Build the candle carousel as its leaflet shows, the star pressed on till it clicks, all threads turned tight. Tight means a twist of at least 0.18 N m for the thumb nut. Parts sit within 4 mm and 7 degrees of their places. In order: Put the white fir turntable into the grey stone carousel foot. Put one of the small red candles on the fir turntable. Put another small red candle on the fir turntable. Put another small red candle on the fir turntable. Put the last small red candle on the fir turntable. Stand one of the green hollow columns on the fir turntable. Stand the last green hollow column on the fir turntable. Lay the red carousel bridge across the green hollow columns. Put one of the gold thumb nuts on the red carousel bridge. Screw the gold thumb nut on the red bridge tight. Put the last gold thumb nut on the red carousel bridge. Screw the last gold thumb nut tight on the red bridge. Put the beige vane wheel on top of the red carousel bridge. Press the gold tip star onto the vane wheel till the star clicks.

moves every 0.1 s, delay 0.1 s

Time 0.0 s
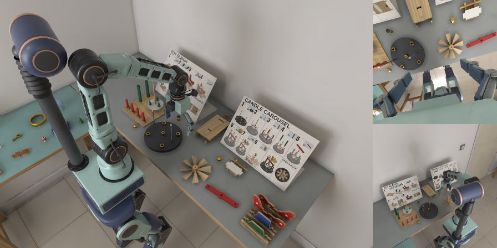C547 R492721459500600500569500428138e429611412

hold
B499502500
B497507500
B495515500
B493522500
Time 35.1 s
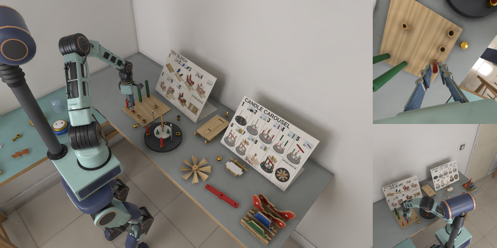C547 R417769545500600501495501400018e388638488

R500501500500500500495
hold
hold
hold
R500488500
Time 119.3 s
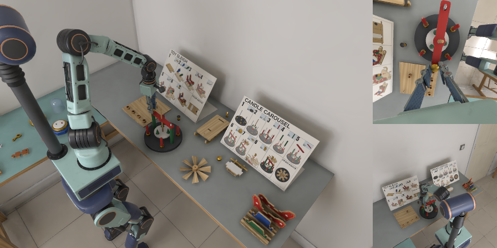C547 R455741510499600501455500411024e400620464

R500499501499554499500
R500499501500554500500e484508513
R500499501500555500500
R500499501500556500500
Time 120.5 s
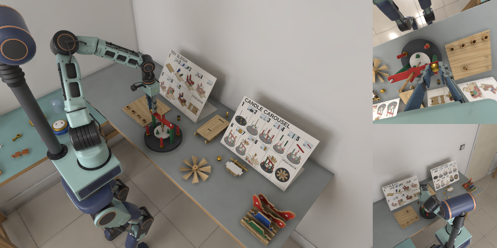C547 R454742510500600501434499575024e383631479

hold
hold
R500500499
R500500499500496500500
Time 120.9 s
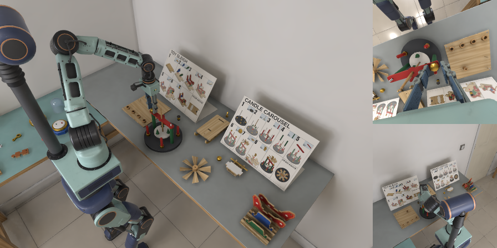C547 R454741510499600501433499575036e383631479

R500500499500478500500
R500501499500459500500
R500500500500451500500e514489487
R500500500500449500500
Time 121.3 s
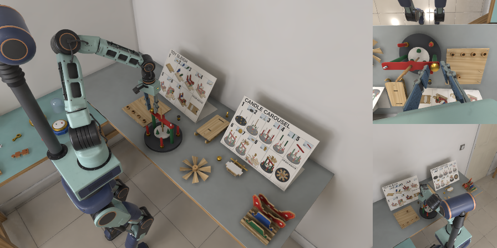C547 R454741510499600501409499542036e386628476

R500500500500449500500
R501500500500449500500
R500500500500449500500
R500500500500448500500
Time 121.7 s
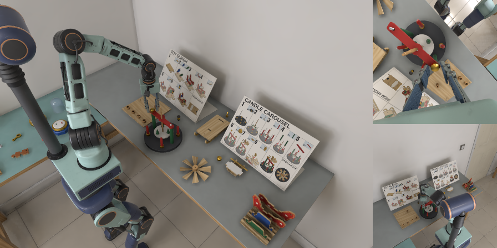C547 R455741510500600500406500466036e393623470

R500500500500450500500
R500500500500449500500
R500500500500449500500
R500500500501449501500e509497493
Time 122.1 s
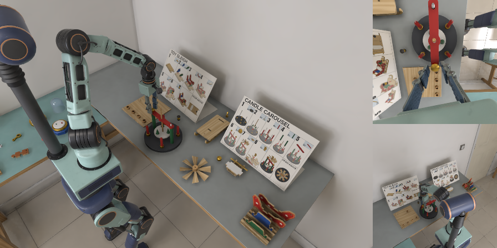C547 R454741510500600500457500410036e399620465

R500500500500450501500
R499500500500449500500
R500500500500449500500
R500500499500449500500
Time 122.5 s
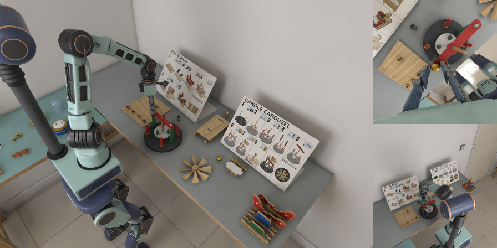C547 R454741510500600500531500405036e403619462

R500500500500448500500
R500500500500449501500
R500500500500450501500
R500500500501450500500
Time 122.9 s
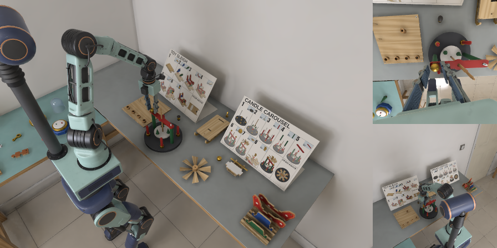C547 R454741510499600500589501454036e407618459

R500500500501448500500
R500500500500452500481e503500498
R500500500500472500500
hold
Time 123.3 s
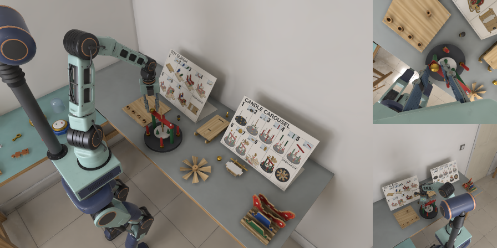C547 R454741510500600500597500523033e410618457

hold
R500500500500505500500
R500500500500522500500
R500500500500540500500
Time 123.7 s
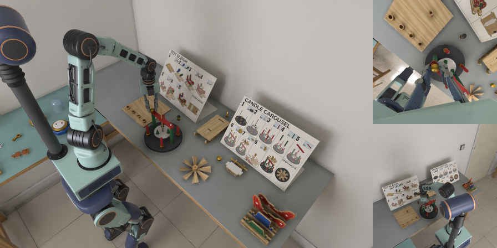C547 R454741510500600501598500520025e410618457

R500500500500549500500
R500500500499548500500
R500500500499538500500
R500500500500527500500
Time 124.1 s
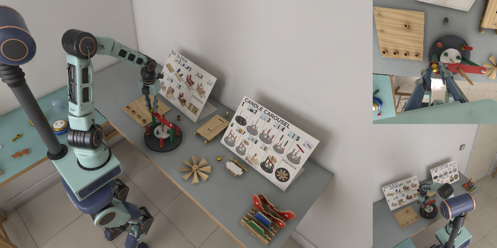C547 R454741510500600500588500453025e408618458

R500500500500521500500
R500500500500519500500
R500500500500511500490
hold
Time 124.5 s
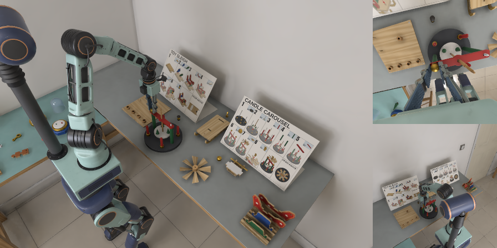C547 R455741510499600500570501429024e407618459

R500500500500500500500
hold
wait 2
R500500500500507500500
R500500500500513500500
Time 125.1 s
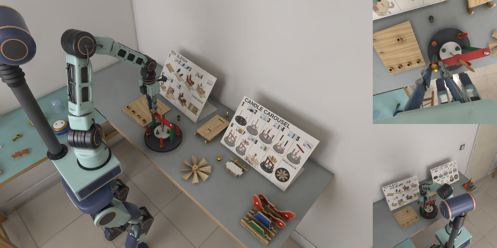C547 R454741510499600500569501427023e407618459

R500500500500516500500e495501503
R500499500500516500500
R500499500500510500500
hold
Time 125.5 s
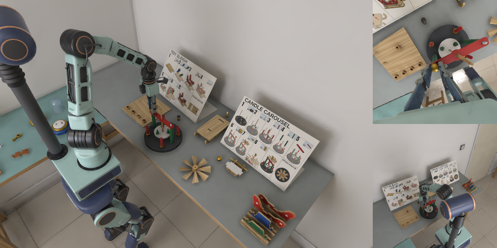C547 R454741510499600500552501415023e405619460

R500500500500500500500
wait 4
R500500500500500500512
hold
hold
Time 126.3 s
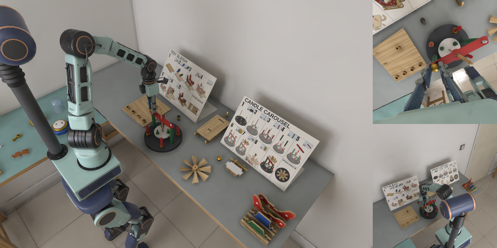C547 R454741510499600500552501414027e405619460

hold
R500499500
R500491500500497500500
R501480500500493500500
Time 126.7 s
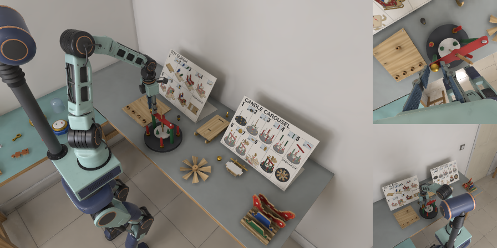C547 R454741510499600500552500415036e405619460

R503467500500488500500
R507459499500484500500
R517458499500482500500
R528463499500482500500
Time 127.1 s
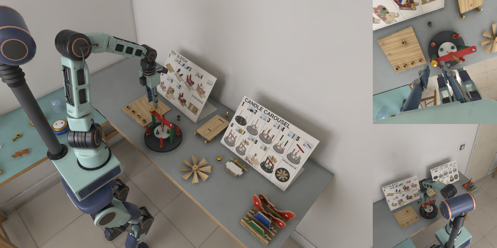C547 R457726510500600501568501427036e405616452

R538475500499482500500
R544491499499482500500
R547504497500482500500
R549510494500481500500
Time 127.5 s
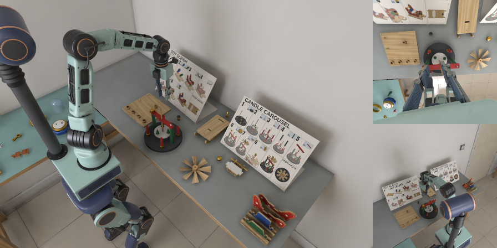C547 R474717510500600500586500448036e410617455

R546513489500482500500
R544516485500482500500
R540518479500482499500e523511509
R536520474501481499507e522509504
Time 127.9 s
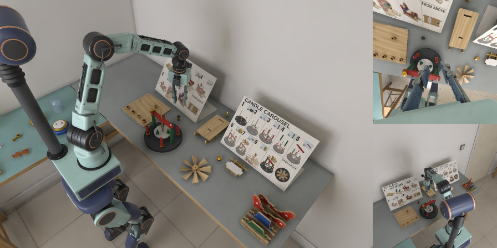C547 R494723504499600500596501474036e422623463

R533521470501481499500
R530521467500482499500
R528522467500482499500
R528523467500481500500
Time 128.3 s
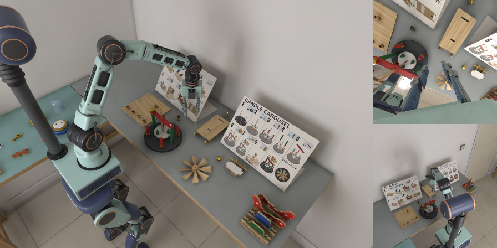C547 R508733491499600500600501502043e432627463

R528523468500482500500
R530524469500482499500
R531525470500482499500
R533526471500484499500
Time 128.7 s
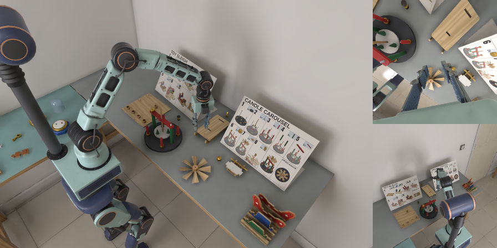C547 R521743477499600500596501529043e444632460

R534527472500490500500e531523495
R535528473500496500500
R533531475
R530533477
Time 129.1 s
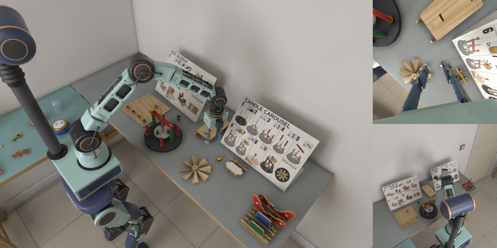C547 R537755465499600500591501541043e459642458

R523532483
R514529490
R507523495
R503515498
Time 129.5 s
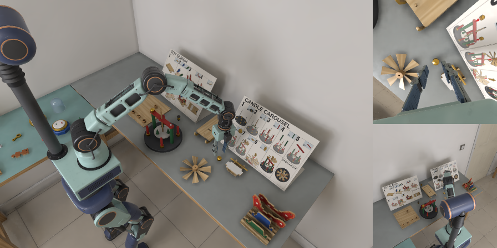C547 R545769459499600500591501541043e469654455

R501506500
hold
hold
R500507501
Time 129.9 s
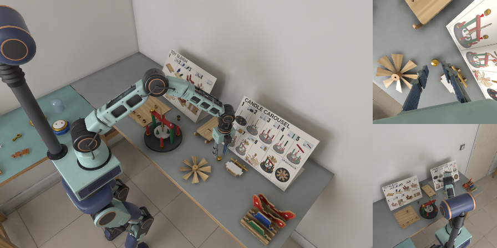C547 R546772459500600500591500541043e471656454

R500515502
R500519502
R500517501
R499512500
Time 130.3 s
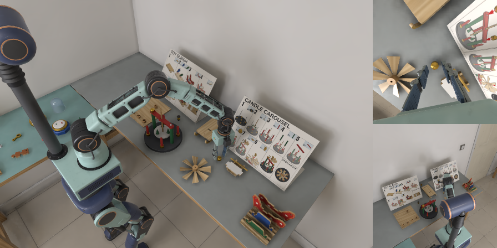C547 R546778459499600500591501541043e472659455

R500507500
hold
hold
R500500500500500500477
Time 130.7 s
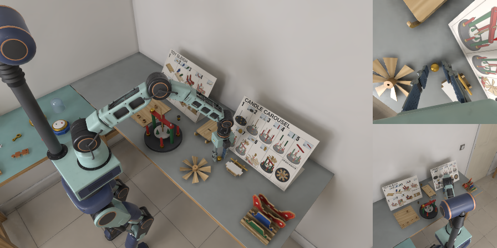C547 R546781459500600500591500541043e473661455

hold
hold
hold
hold
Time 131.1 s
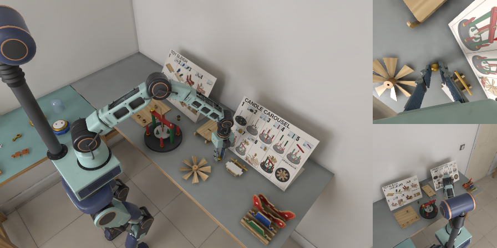C547 R546781459500600500591500541024e473661455

hold
R500501500500500500494
hold
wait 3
R497488501e494492504
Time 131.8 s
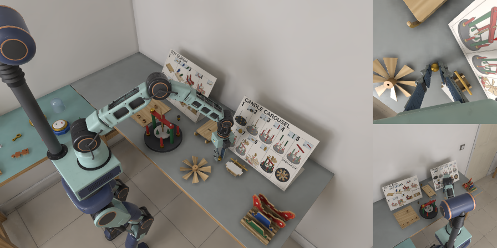C547 R546781459500600500591500541024e473661455

R493474502500499500500
R486460506500494500500
R478455509500488500500
R473454512500485501500
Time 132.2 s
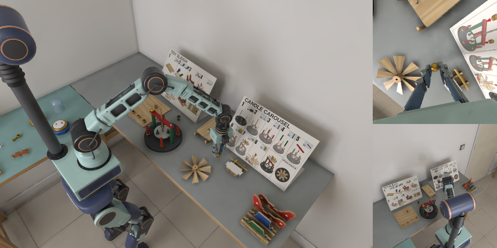C547 R542771460500600500590500544024e468653456

R469456514500484501500
R467457515500483501500
R467458514500483501500
R467459514500484501500e465473496
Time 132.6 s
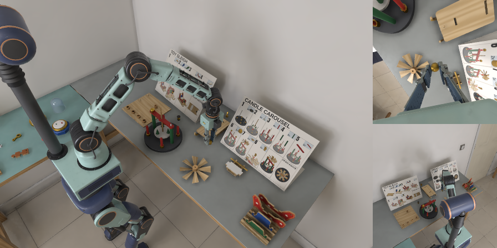C547 R529751466501600500577499564024e454636454

R465459516500484501500
R464461517500483501500
R463463517500483501500
R459468517500483501500
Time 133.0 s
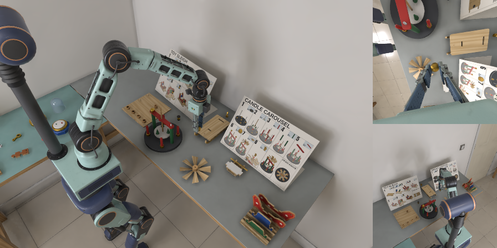C547 R514733473501600501558499581024e438624450

R455475517500484501500
R452485517500484501500
R451496516500484501500
R458510512500489501500
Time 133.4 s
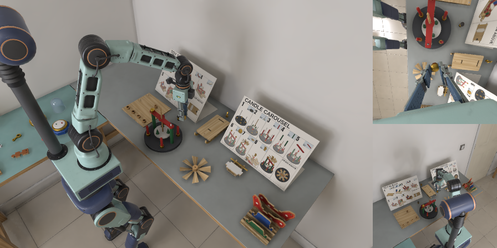C547 R494722480500600501536499593024e422616443

R470520508500494501500
R485524505
R495523502
R499517500
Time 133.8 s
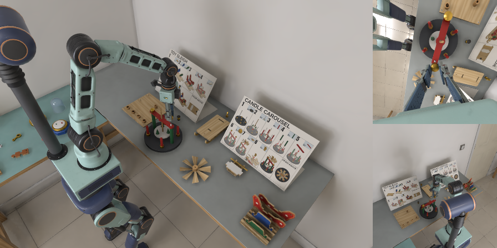C547 R481729483500600500525500597024e418615442

R500510500
R500504500
hold
hold
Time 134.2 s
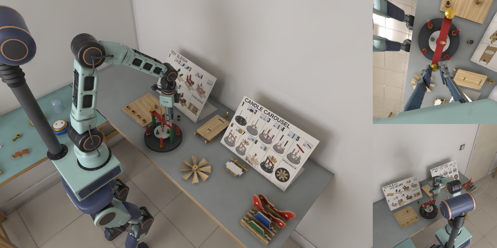C547 R481735484500600501525500597024e420616443

R500500500
R501502500
R501504500499500499500
R500505501
R499505500
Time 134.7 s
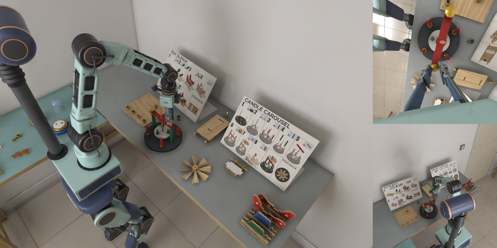C547 R481736484500600500525500597024e420616444

R500505500
R501505500
R500505500
R500505500
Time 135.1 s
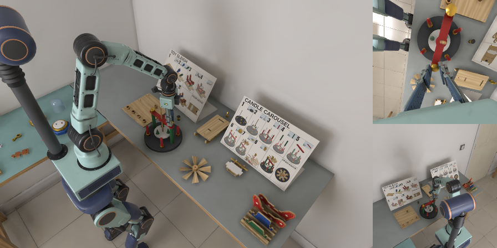C547 R481738484500600500525500597024e421616445

R500505500
R500505500
hold
hold
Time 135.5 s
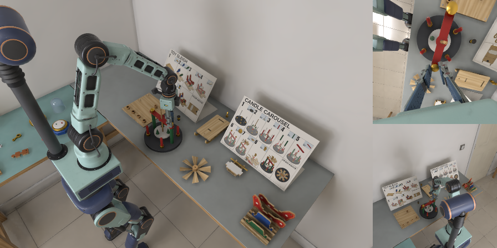C547 R481740484501600500525500597024e422617446

hold
R500502501500521500500
R500502501500543500500
R500502501500551499500
R499502500501552499500
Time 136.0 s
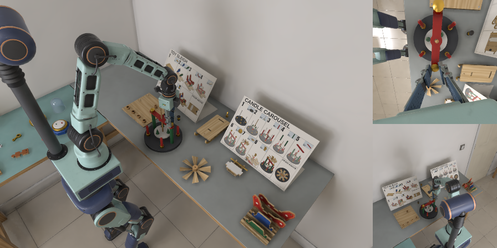C547 R481740484500600500553500585024e421617446

R499502500501552500500
R500502500501552500500e496501509
R499502500500552500500
R499502500500552500500
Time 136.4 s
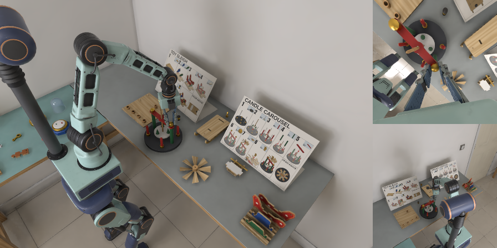C547 R481740484501600500597499524024e420617449

R499502500500551500500
R499502500500551500500
R499502500500553500500
R499502500500552500500
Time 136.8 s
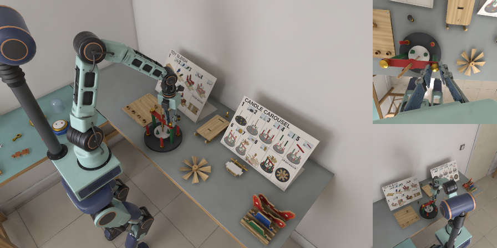C547 R481740484501600500586499448024e418617452

R499502500501552499500
R498502500500551499500
R498502500500551500500e494503511
R498502501500552500500
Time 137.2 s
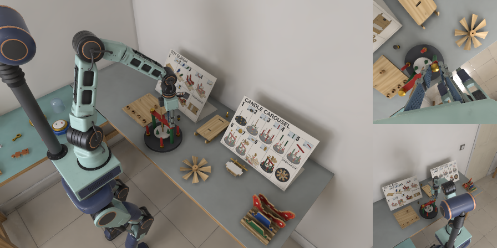C547 R481740484501600500526500403024e416618454

R498502501501553500500
R498502501501552500500
R498502501501552500500
R498502501501552500500e492505515
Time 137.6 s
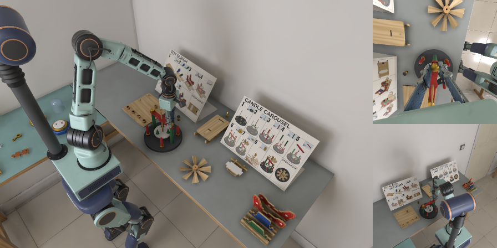C547 R481740483501600500451500413024e414619459

R499502501501552500500
R499502501500552500500
R499501501500552500500
R499501501501552499500
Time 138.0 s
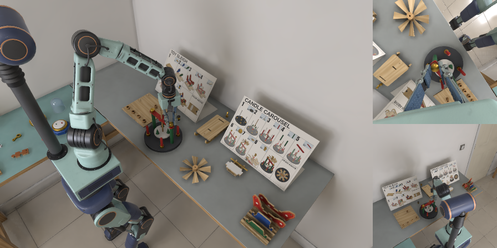C547 R481740483501600500404500472024e410621465

R499501501501551499500
R499501502500549500500
R499501502500531500500
hold
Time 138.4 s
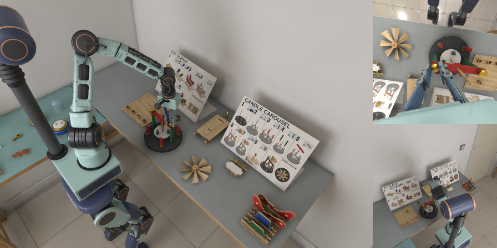C547 R481740483500600500411500545024e406625472

R500501501500502500500
hold
R500500500
hold
hold
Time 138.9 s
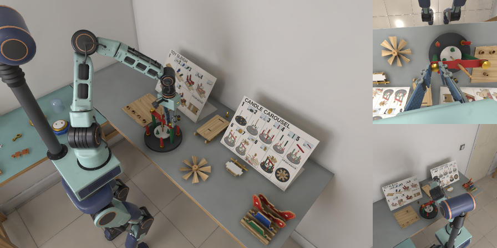C547 R481740483501600500416501554024e406626473

hold
R500500501500500500512
hold
R500500500
hold
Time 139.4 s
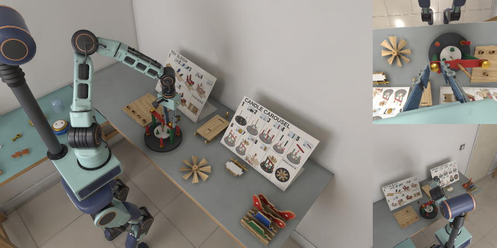C547 R481740484500600500416500554036e406626473

R500500500500498500500
R500501500500482500500
R500501500500460500500
R500501500500449500500
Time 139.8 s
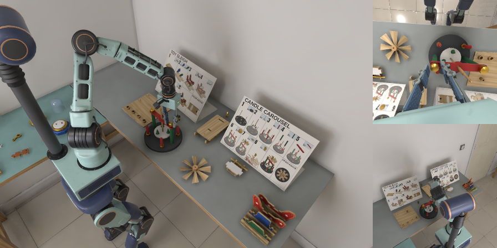C547 R481741483501600500407501536036e406625472

R500500500500447500500
R500500500499446500500
R500500500499445500500
R500500500500446501500
